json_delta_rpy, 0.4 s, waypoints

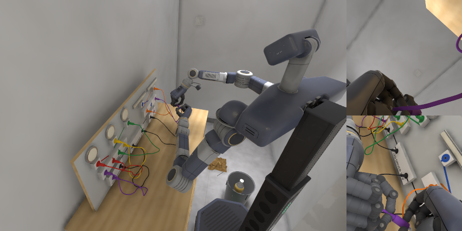R 599 98 191, 6 0 -100, 6 100 0, 1, tips 18 35 106, 19 57 107, 7 45 62, -10 43 56, -22 41 51. L 572 96 207, 98 -3 18, 3 100 0, 0, tips 18 -36 107, 19 -52 108, 7 -44 64, -10 -42 57, -22 -41 51. Base. Camera -244 697 878, 67 -45 -59, -55 -84 2

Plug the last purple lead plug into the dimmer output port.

{"right": {"position": {"x": 1.2, "y": -0.4, "z": 1.7}, "grip": 0.07, "thumb": {"thumb_x": 0.0, "thumb_y": -4.5, "thumb_z": 0.3}, "index": {"index_x": -0.2, "index_y": 4.3, "index_z": 0.0}, "middle": {"middle_x": 0.0, "middle_y": 0.0, "middle_z": -0.1}, "ring": {"ring_x": -0.1, "ring_y": 0.3, "ring_z": -0.2}, "little": {"little_x": 0.6, "little_y": -0.9, "little_z": 0.8}}, "left": {"position": {"x": 0.8, "y": 0.4, "z": -0.1}, "rotation": {"roll": 0.0, "pitch": 0.0, "yaw": 0.1}, "thumb": {"thumb_x": 1.1, "thumb_y": -10.8, "thumb_z": -5.8}, "index": {"index_x": 2.4, "index_y": 10.7, "index_z": -7.2}, "middle": {"middle_x": 0.0, "middle_y": -0.9, "middle_z": -0.9}, "ring": {"ring_x": -1.0, "ring_y": -0.9, "ring_z": -0.9}, "little": {"little_x": 0.2, "little_y": -0.5, "little_z": -0.5}}, "base": {"forward": 0.1, "left": 0.1, "turn_left": 0.0}}
